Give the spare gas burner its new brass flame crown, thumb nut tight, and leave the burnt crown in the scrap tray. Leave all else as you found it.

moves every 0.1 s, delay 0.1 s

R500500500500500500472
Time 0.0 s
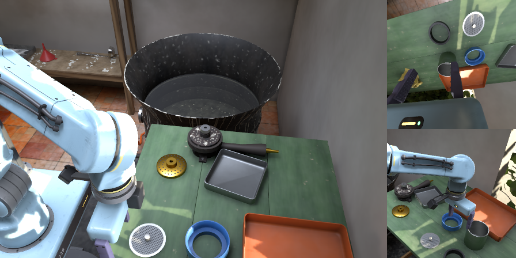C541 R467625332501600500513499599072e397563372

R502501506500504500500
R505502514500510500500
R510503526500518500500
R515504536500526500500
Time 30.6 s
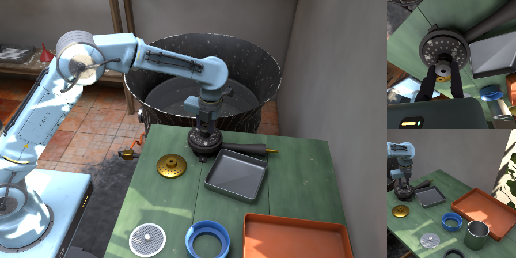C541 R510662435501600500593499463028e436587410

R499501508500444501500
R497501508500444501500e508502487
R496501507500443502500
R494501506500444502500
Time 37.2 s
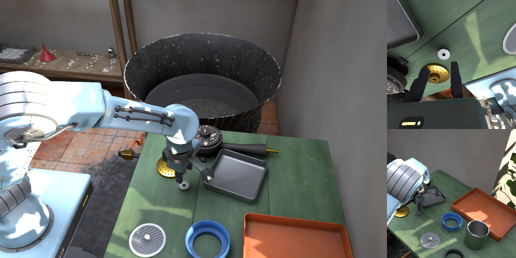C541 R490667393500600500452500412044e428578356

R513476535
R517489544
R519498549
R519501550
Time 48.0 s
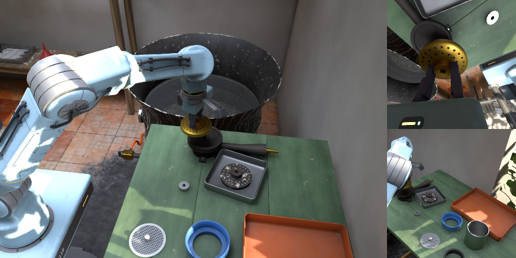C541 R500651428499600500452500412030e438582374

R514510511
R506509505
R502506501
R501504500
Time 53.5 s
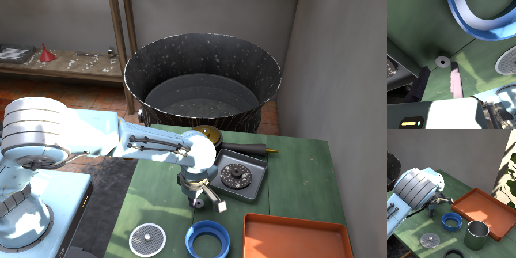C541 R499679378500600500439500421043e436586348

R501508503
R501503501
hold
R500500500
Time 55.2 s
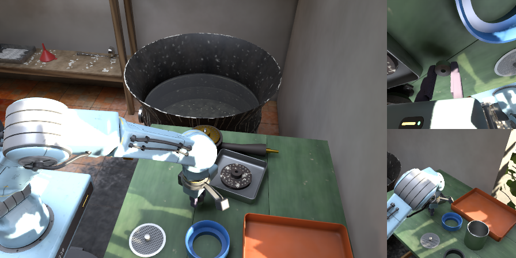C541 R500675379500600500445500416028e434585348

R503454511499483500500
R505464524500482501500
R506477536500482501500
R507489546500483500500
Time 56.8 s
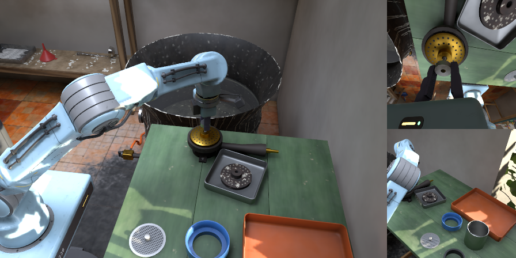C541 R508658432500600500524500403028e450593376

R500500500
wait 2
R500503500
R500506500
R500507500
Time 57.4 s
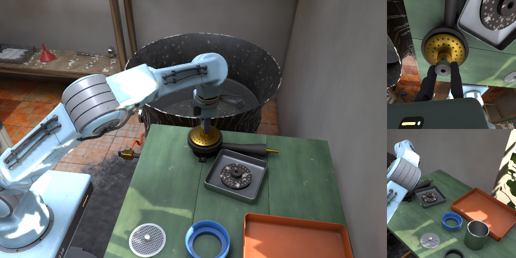C541 R508659432500600500524500403028e450593376

R500506500
R500505500
R500504500
hold
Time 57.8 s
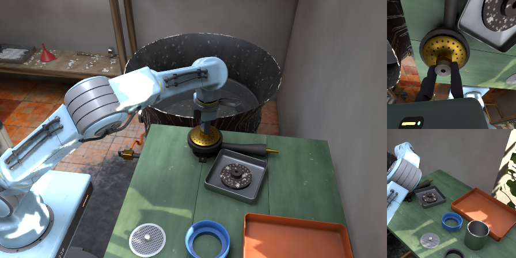C541 R508662432500600500524500403028e451594376

R500501500
hold
hold
R498501500500517500500
R495501500500535500500
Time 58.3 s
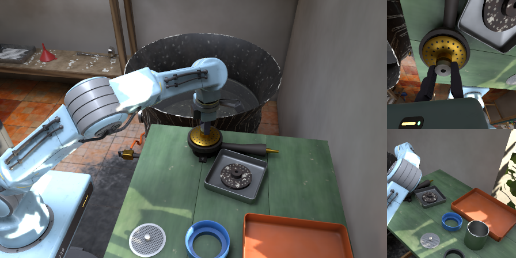C541 R507662432500600500515500401028e451594376

R494501501500545500500e494494503
R494501502500549500500e494494504
R494501503500551499500
R495501504500550499500
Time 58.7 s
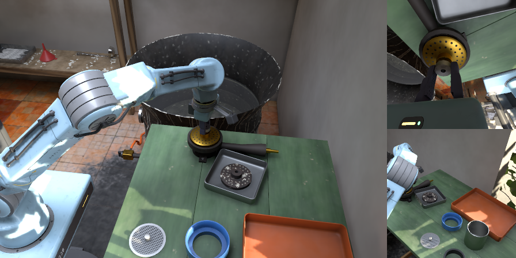C541 R505662433500600500446500416028e448591378

R495501504500550500500
R496501505500550500500
R497501506500550500500
R498502506500551500500
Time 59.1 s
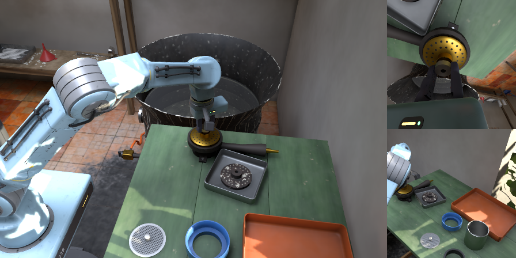C541 R504662435500600500405500468028e445588382

R499502506500552500500
R500502506500553500500e497499513
R501502506500553500500e498500513
R502502505500554500500e498500514
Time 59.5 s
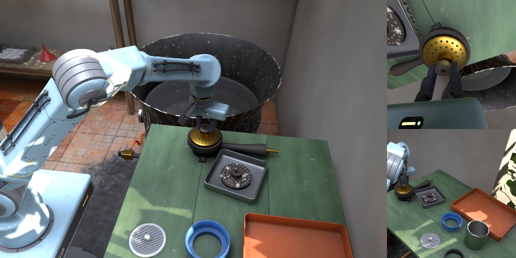C541 R504662438500600500410500543028e443587388

R503502505500555500500e498500515
R504502504499556500500e498501515
R505502503499556500500
R505502502500555500500
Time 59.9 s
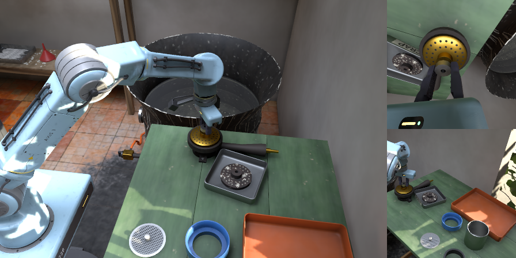C541 R506662439500600500471500596028e442587394

R505502500500555500500
R505502499500556500500
R505502498500556500500
R504502497500555500500
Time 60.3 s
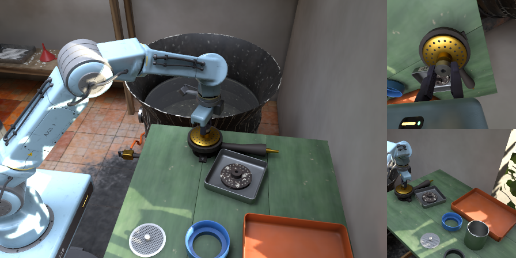C541 R509662439500600500552500585028e441588400

R503502496500555500500
R502502495500556500500
R501501495500555500500
R499501495500555499500e495498508
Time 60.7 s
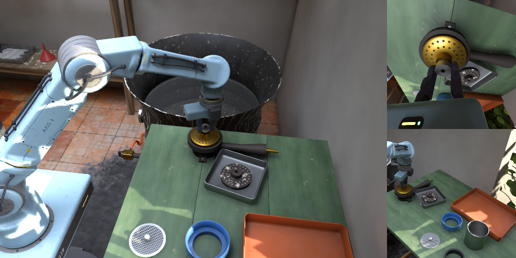C541 R511662436500600500598500519028e440588404

R498501495499555499500
R497501495500556500500
R496500496500555499500
R495500497499555499500
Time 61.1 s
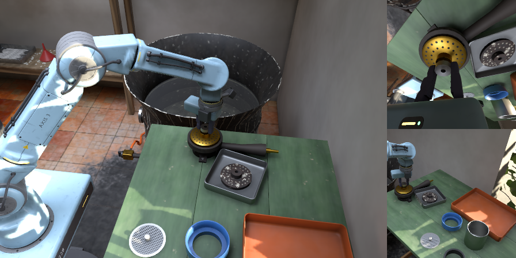C541 R510662434500600500580500440028e437587408

R494500498500556499500
R494500499500554499500
R495500499499544499500
R496500500499531499500e491502518
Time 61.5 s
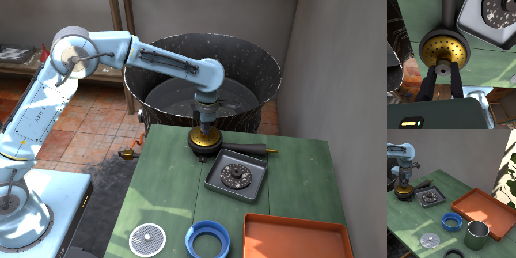C541 R507662433500600500511501401028e433586414

R498500500499517500500e493503516
hold
hold
R500500500499500500510
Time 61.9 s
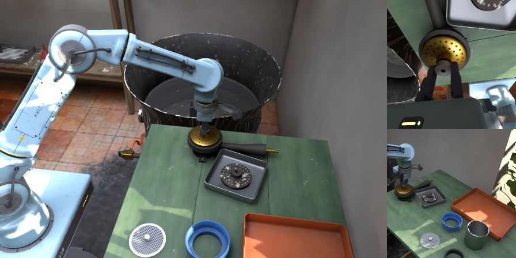C541 R506662433500600500490500401028e430586419

hold
hold
hold
R500500500500498500500
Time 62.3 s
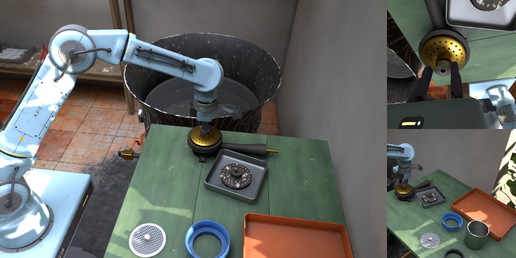C541 R506662433500600500490500401038e430586419

R503500499500482500500
R506500498500462500500
R508500500500451501500
R508500502500446501500
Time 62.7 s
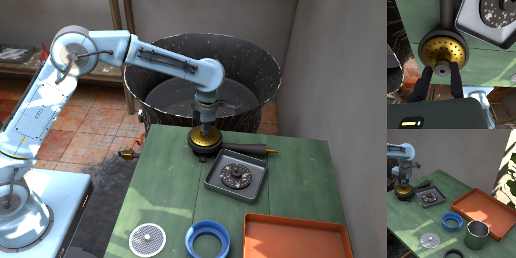C541 R508662432500600500527500404038e432586417

R507501505501444501500
R506500506501443501500
R505500507500444500500
R503500508500444500500
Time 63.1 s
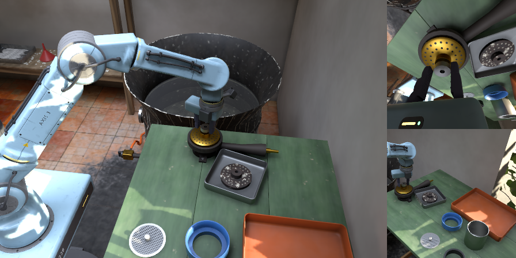C541 R511662434500600500590500457038e436587411

R501500509500444501500
R499500509500444501500
R497500508500444500500
R495500507500444500500
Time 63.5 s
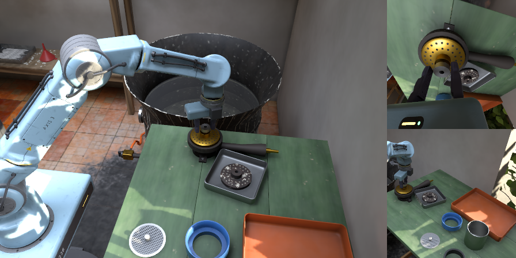C541 R511662438500600500592500540038e439588407

R494500506500444501500
R493500505500444501500
R492500503500445500500
R491500502500444500500
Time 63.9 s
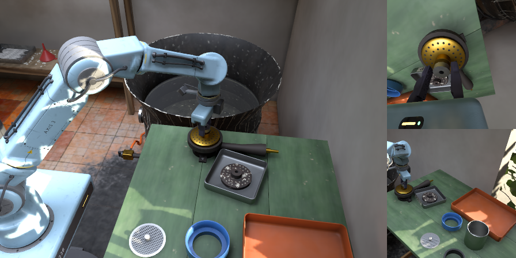C541 R508662440500600500521500598038e440587402

R492500500500444501500
R492500498500443501500e503498482
R492500495500444500500
R493500494500446500500
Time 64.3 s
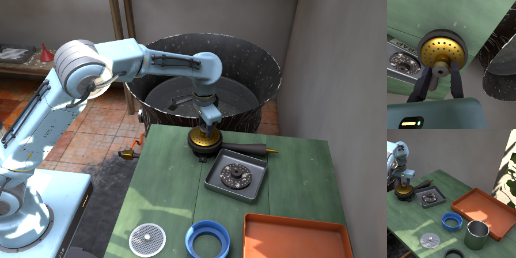C541 R505662440500600500449500586038e441586397

R494500494500446501500
R496500493500447501500
R498500492501447500500
R500500492501448500500
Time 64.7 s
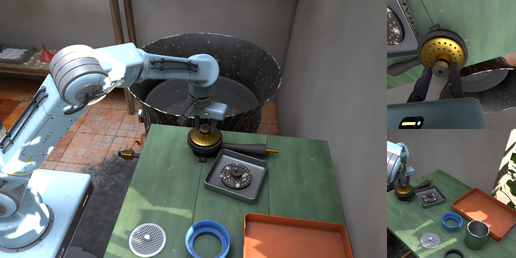C541 R502662437500600500402500522038e442586390

R501500492500449500500
R502500492500449500500
R503500493500449500500
R505500494500450501500
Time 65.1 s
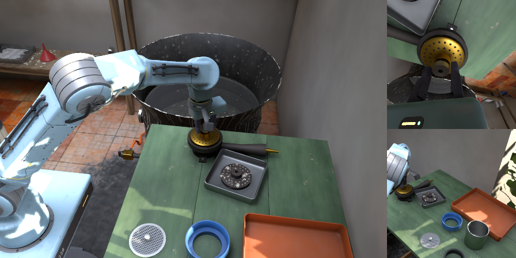C541 R503662434500600500415500447038e443587384

R506500495500451501500
R507500496500451500500
R507500498500452500500e511511488
R507501499500456500500e515516485
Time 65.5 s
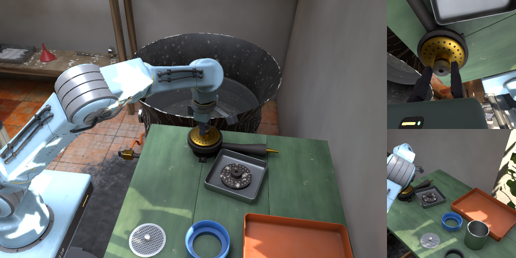C541 R506662432500600500474500403038e447589379

R507501499500464500500e512514488
R504500501500475500500
R501500504500486500462
R500500503500493501500
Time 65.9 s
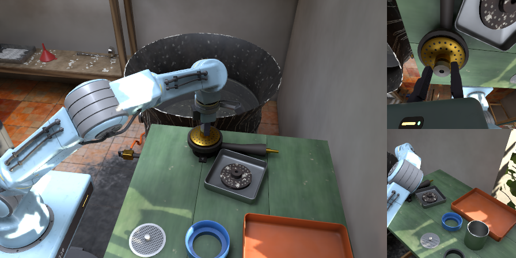C541 R508662432500600500521500402038e452595374

hold
R500500501500500500500
hold
hold
